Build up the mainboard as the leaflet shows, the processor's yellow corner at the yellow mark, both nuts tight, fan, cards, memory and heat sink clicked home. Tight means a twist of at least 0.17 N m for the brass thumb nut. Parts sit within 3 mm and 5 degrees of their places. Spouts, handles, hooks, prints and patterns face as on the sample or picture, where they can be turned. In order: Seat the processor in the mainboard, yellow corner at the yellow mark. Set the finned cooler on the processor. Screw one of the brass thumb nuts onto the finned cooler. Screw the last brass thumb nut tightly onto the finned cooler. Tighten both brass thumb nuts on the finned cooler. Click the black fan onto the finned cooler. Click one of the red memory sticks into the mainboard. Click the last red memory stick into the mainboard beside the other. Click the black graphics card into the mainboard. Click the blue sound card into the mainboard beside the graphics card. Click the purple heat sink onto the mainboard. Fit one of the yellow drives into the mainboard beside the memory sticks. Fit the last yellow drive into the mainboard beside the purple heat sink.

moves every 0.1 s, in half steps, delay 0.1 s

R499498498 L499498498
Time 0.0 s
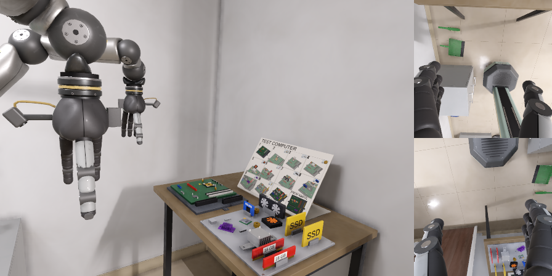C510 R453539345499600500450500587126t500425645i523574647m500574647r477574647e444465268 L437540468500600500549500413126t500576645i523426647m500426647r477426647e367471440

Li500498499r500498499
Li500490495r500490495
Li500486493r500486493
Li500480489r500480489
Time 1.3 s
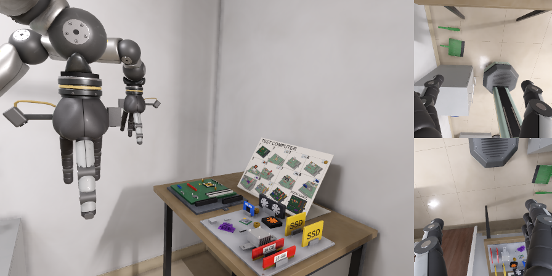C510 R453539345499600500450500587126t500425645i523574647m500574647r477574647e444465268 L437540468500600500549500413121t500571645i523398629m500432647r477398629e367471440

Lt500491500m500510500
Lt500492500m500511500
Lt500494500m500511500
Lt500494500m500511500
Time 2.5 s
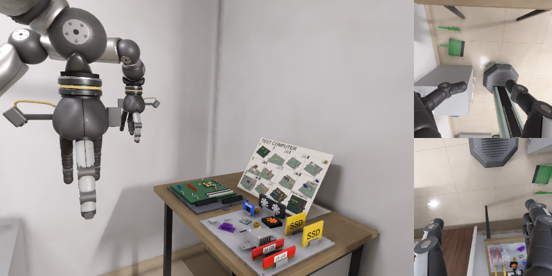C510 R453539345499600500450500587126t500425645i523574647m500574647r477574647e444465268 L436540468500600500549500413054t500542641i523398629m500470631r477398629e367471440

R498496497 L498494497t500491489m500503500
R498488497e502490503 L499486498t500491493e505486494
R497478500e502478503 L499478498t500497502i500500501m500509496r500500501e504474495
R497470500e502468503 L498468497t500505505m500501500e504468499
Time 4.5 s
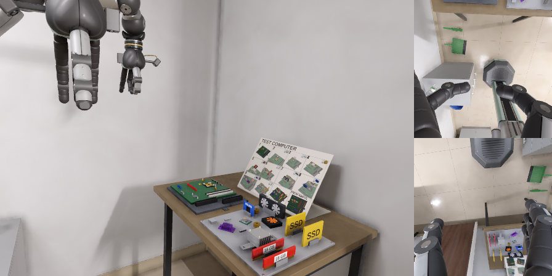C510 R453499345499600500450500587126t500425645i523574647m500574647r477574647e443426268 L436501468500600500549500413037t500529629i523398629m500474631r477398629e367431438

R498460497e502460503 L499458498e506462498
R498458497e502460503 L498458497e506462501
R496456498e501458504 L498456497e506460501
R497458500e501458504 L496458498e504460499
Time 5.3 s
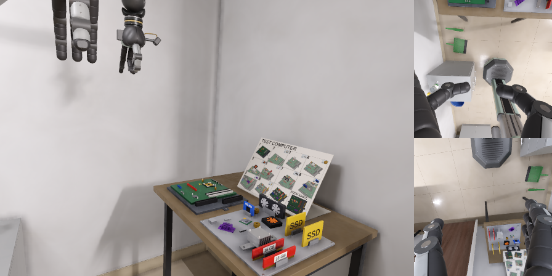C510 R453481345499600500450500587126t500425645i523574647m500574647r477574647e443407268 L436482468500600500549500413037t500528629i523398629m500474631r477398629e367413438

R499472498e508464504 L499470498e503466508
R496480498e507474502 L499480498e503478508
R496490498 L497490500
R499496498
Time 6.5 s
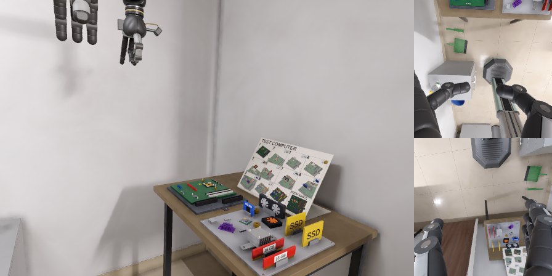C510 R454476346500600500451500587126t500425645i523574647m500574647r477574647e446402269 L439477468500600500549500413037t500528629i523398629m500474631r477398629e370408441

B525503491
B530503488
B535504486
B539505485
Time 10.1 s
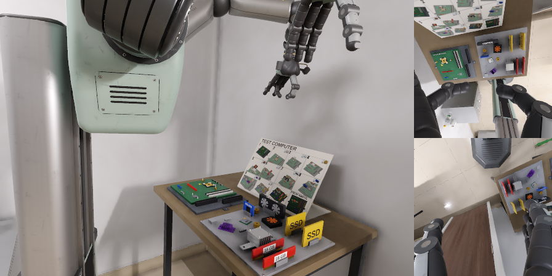C510 R552476367499600500479500598126t500425645i523574647m500574647r477574647e520402296 L574507490490599505533508406037t500528629i523398629m500474631r477398629e507421491

L484644492505478504500e532580541
L476650486506476501500e526586540
L468646479504474499500e521590540
L462638474503472498500e512592539
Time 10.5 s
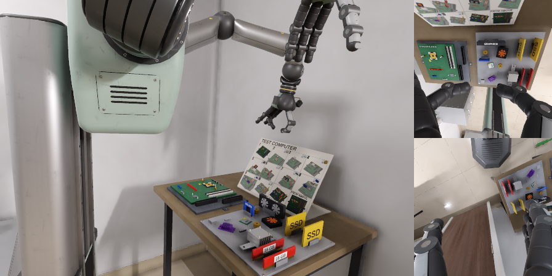C510 R552476367499600500479500598126t500425645i523574647m500574647r477574647e520402296 L569540488487599507549513414037t500528629i523398629m500474631r477398630e512440500

L455634469502470493500e505592536
L450630465501468492500e499590534
L452612464498466491500e490586533
L451602462498464491500e486584528
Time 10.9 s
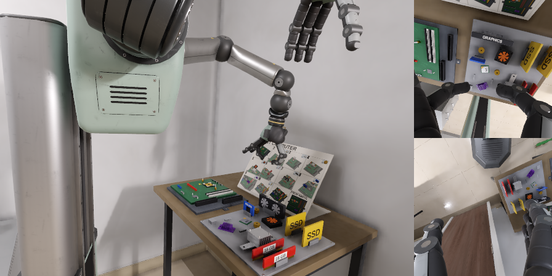C510 R552476367499600500479500598126t500425645i523574647m500574647r477574647e520402296 L560568481490599505569511429037t500528629i523398630m500474631r477398630e511459508

L450588465498466491500e483578523
L453572468497466490500e476566524
L457560470497468490500e479556519
L459550473498472491500e480550513
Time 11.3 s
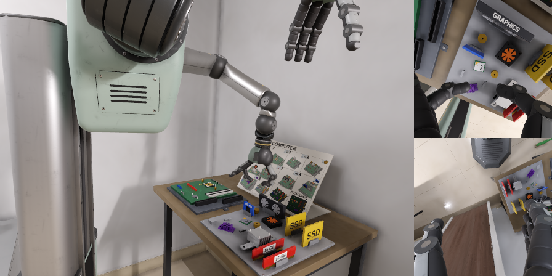C510 R552476368499600500479500598126t500425645i523574647m500574647r477574647e520402296 L550585474496600502586504449037t500528629i523398630m500474631r477398630e507474513

L466538479498476494500e478538514
L475526484498480494500e483526511
L481518489498486497500e488520507
L489506493499494498500e494512502
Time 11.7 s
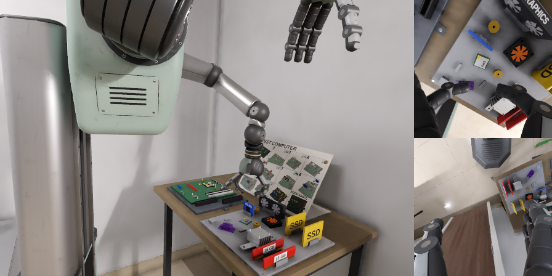C510 R552476367499600500479500598126t500425645i523574647m500574647r477574647e520402297 L544592470500600500593500462037t500528629i523398630m500474631r477398630e503480516

L495502496500498500500
hold
hold
hold
hold
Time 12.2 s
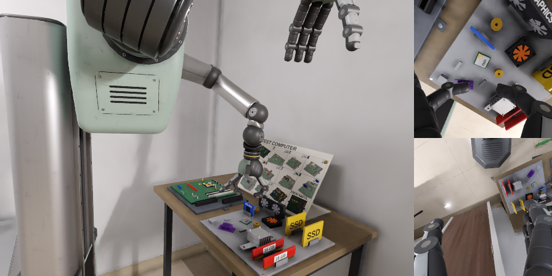C510 R552476367499600500479500598126t500425645i523574647m500574647r477574647e520402296 L544592470500600500593500463037t500528629i523398630m500474631r477398630e502481516

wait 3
L499488498t500502500m500498500
hold
L498522501
L496560505500498500500
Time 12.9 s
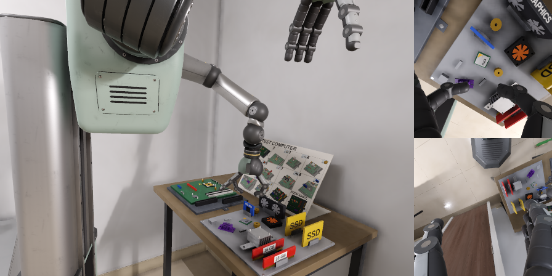C510 R552476367499600500479500598126t500425645i523574647m500574647r477574647e520402296 L544593470500600500593500463040t500530629i523398630m500472631r477398630e502482516

L495582506502498499500
L496584505
L496562505
L498536501
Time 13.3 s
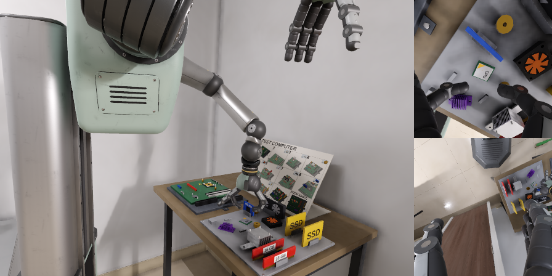C510 R552476368499600500479500598126t500425645i523574647m500574647r477574647e520402296 L544610472500600500593500464041t500530629i523398630m500472631r477398630e504491513

L497516500
hold
hold
hold
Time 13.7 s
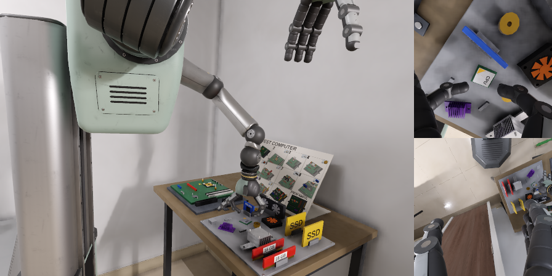C510 R552476367499600500479500598126t500425645i523574647m500574647r477574647e520402296 L543612472500600500593500464041t500530629i523398630m500472631r477398630e504492512

L499510498
L497522500
L497526500
L499522498
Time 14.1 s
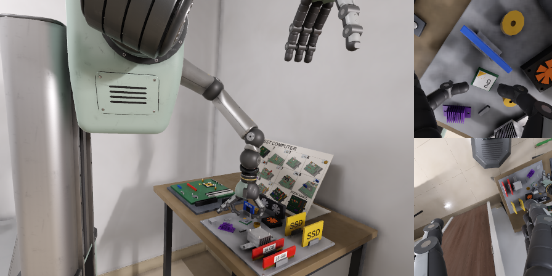C510 R552476367499600500479500598126t500425645i523574647m500574647r477574647e520402296 L543616472500600500593500464041t500530629i523398630m500472631r477398630e505494511

L499516498
L499506498t500497500m500502500
Lt500493500m500505500
Lt500494500m500509500
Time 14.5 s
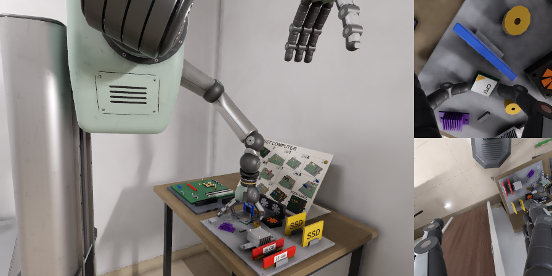C510 R552476367499600500479500598126t500425645i523574647m500574647r477574647e520402296 L543619472500600500593500464037t500528629i523398630m500473631r477398630e505496511

Lm500505500
Lt500497500m500505500
Lt500501499m500502499
Lt500501499i500502502m500502499r500502502
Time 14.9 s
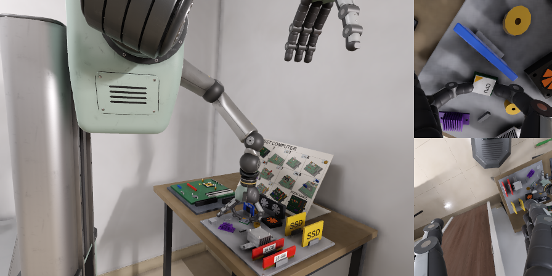C510 R552476367499600500479500598126t500425645i523574647m500574647r477574647e520402296 L543619472500600500593500464028t500525629i523398630m500479631r477398630e505496511

Lt500500499i500503503m500503499r500503503
hold
Lt500499500i500503502r500503502
Lt500498500m500502500
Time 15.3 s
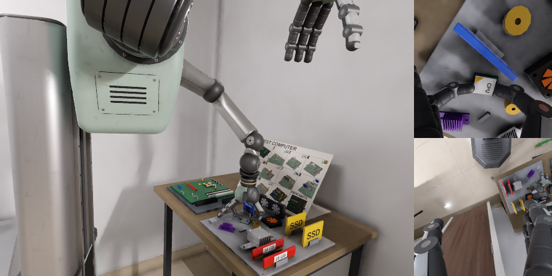C510 R552476367499600500479500598126t500425645i523574647m500574647r477574647e520402296 L543619472500600500593500464027t500525629i523401632m500481630r477401632e505496511

Li500502501m500503499r500502501
Li500503503r500503503
hold
Lt500498499i500503502r500503502
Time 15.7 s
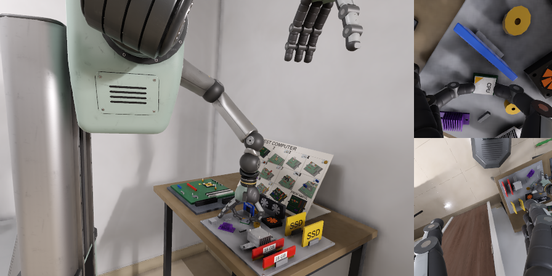C510 R552476367499600500479500598126t500425645i523574647m500574647r477574647e520402296 L543619472500600500593500464026t500525629i523403634m500481630r477403634e505496511

Li500499499r500499499
hold
hold
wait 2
L499488498e503492500
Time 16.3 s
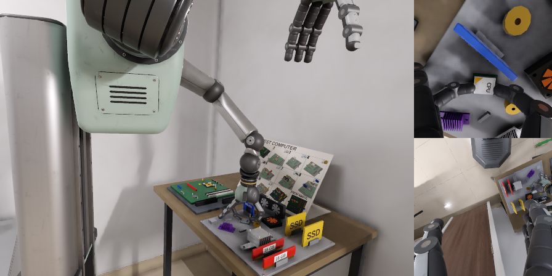C510 R552476367499600500479500598126t500425645i523574647m500574647r477574647e520402296 L543619472500600500593500464026t500524629i523406636m500481630r477405636e505496511

L497472500499498498500e501478507
L493450508499496498500e489466519
L488434520500494500500e474464528
L477432546500486500500
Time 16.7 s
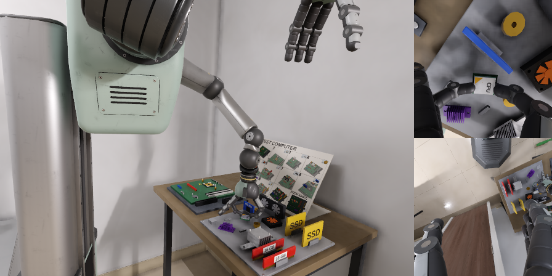C510 R552476367499600500479500598126t500425645i523574647m500574647r477574647e520402296 L543611473501600500594499466026t500524629i523406636m500481630r477405636e502489515

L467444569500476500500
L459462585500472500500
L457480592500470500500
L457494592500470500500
